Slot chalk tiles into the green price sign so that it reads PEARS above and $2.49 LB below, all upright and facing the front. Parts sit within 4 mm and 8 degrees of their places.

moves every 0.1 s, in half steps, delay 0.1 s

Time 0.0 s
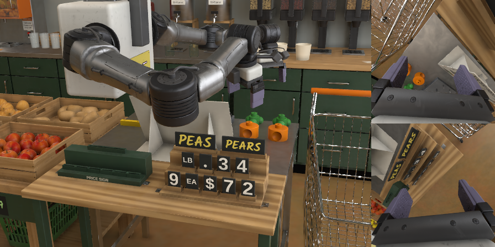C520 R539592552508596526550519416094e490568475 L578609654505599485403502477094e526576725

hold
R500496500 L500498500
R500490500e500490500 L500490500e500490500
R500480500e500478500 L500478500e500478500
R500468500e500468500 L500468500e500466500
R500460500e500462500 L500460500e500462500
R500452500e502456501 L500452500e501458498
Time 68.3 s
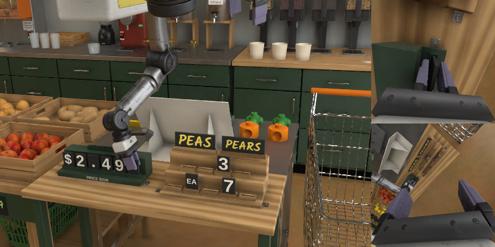C520 R539536552508596526550519416094e490511475 L449673614529595490468500405020e476589677

L500454500
L504442500
L517434497
L532434494
L551438492
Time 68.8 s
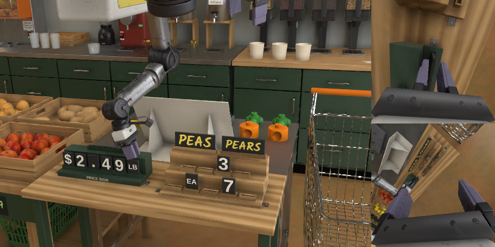C520 R539536552508596526550519416094e490511475 L451659613529595490468500405020e480587682

L565446490498500499500
L587452488
L602458484499500497500e571480507
L610466482
L613474481
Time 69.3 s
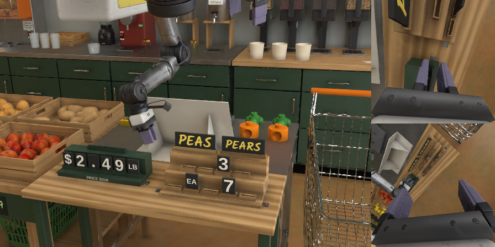C520 R539536552508596526550519416094e490511475 L472646610530595489468500405020e496582686

L614480483
L616482483499500497500
L616484483
L614484483
L615484482
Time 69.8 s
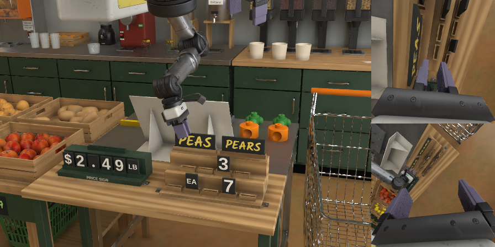C520 R539536552508596526550519416094e490511475 L502641606531594489468500405020e512574686

L616482483499500497500
L615482482
L614484483
L615486482
L614486483
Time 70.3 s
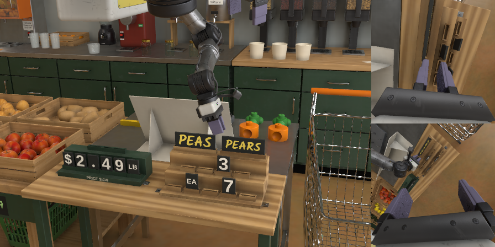C520 R539536552508596526550519416094e490511475 L532636602532594489468500405020e525566684

L604496485
L589506487
L556520490
L527524496
L507520499
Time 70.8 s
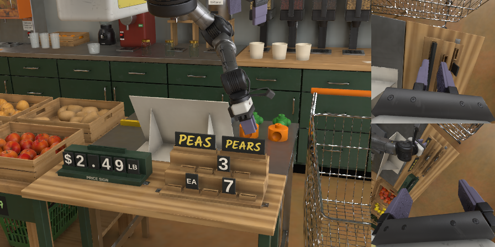C520 R539536552508596526550519416094e490511475 L553637599532594489468500405020e531563679

hold
hold
hold
L497510501
L497522501
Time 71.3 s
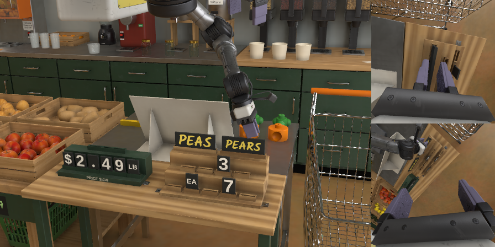C520 R539536552508596526550519416094e490511475 L554640598532594489468500405020e530564678

L498538499
L498544499
L500540500
L500526500
L500512500
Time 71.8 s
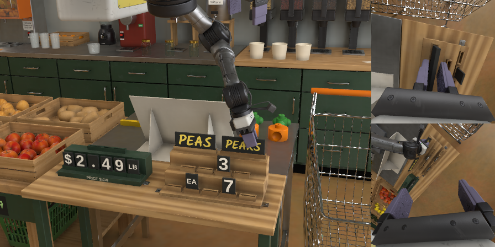C520 R539536552508596526550519416094e490511475 L554649598532594489468500405020e528567674

L500504500
hold
L500500500501500498480
hold
hold
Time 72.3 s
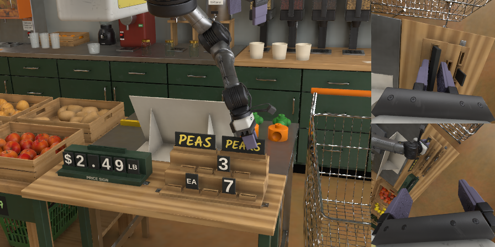C520 R539536552508596526550519416094e490511475 L554650598533594489468500405020e528567674

hold
hold
hold
hold
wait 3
L502486501
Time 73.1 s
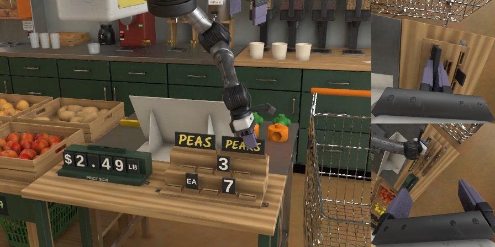C520 R539536552508596526550519416094e490511475 L554650598533594489468500405006e527567674

L500470500
L500448500
L495432502
L487422504
L476424508
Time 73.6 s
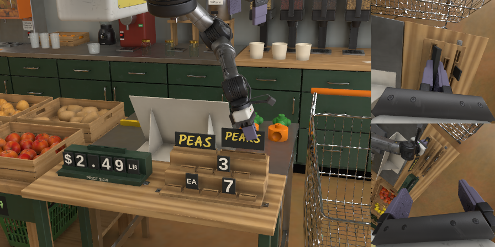C520 R539536552508596526550519416094e490511475 L553638599533594489468500405006e531563680

L463432511
L454444515
L442462518
L430476523
L416488525
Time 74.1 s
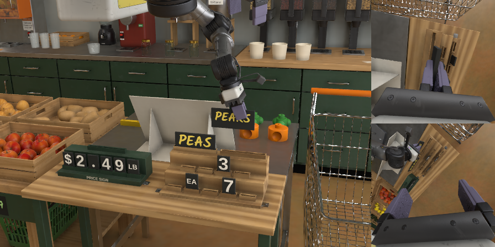C520 R539536552508596526550519416094e490511475 L541623602533594489468500405006e530560687

L407498529
L400506530
L396510533
L394512532
L393512534
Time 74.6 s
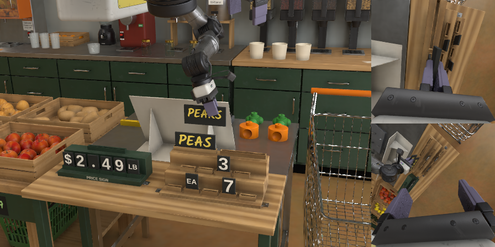C520 R539536552508596526550519416094e490511475 L516623610533594489468500405006e520566693

L393512534
L396512533
L396512533
L394510532
L393510534
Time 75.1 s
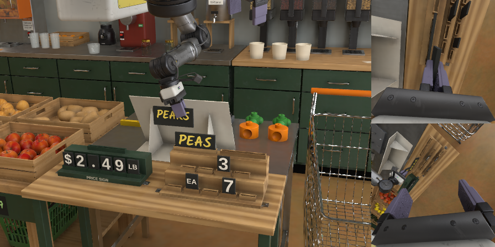C520 R539536552508596526550519416094e490511475 L489626618533594489468500405006e506573697

L393512534
L393514534
L396516533
L396518533
L396522533
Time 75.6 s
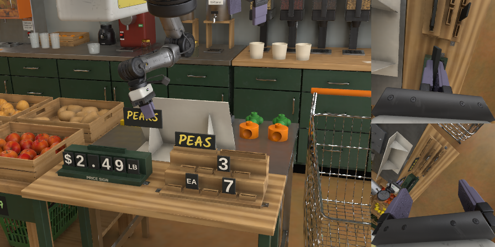C520 R539536552508596526550519416094e490511475 L461630627533594489468500405006e489578699

L401528533
L407534529e446512495
L416540525499500502500
L428544522
L444550519
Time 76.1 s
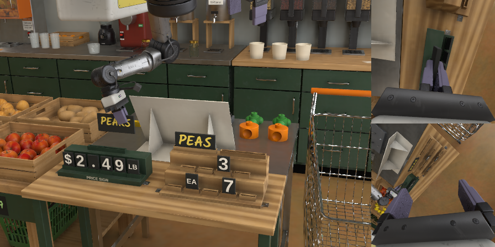C520 R539536552508596526550519416094e490511475 L436639634533594489468500405006e474581698

L462552512
L479546505
L492534503
L499518502
L500506500
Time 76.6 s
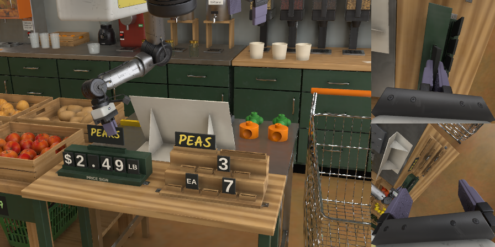C520 R539536552508596526550519416094e490511475 L429650636533594489468500405006e470583696

hold
hold
L500498500499500493500
L498498499496500487500
L496502500495500488500
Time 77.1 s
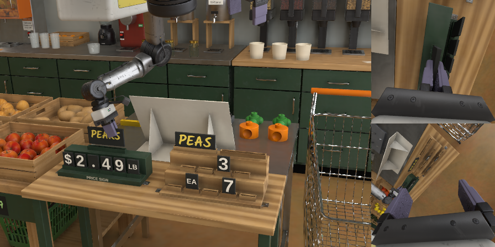C520 R539536552508596526550519416094e490511475 L429650636537592488468500405006e469583695

L497508501496500494500
L499510502
L497510501
L497510501501500503500
L500512500502500505500
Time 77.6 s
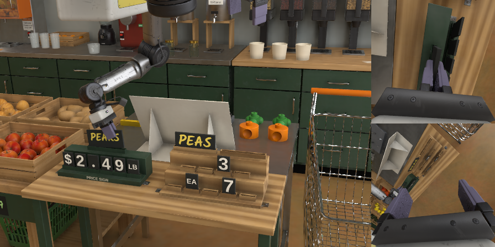C520 R539536552508596526550519416094e490511475 L428652636539591486468500405006e467583695

L503514499503500508500
L503516499504500509500
L503516499503500508500
L503514499502500505500
hold
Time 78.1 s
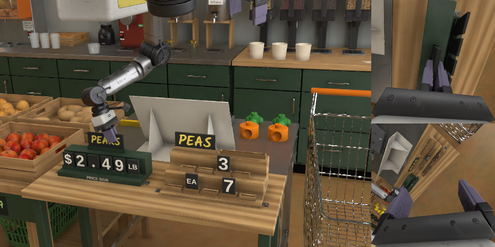C520 R539536552508596526550519416094e490511475 L429656636533594488468500405006e469584694

L500502500
hold
hold
L500502500500500500514
hold
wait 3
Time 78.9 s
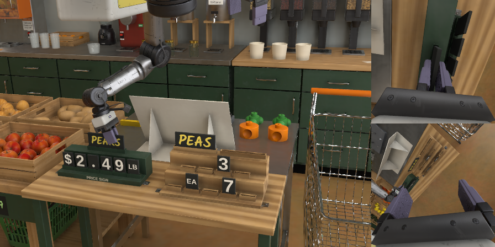C520 R539536552508596526550519416094e490511475 L429657636533594489468500405018e469584694

hold
L500492500
L500480500
L500460500500500500540e507496508
L498442499500500500540e510494512
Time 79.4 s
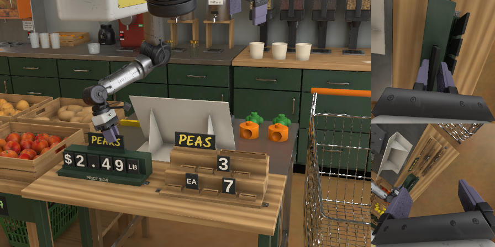C520 R539536552508596526550519416094e490511475 L429653636533594489468500405020e470583695

L500428487500500500540
L503420468500500500540
L502420443500500500540
L503428419500500500540
L503440401501500498540
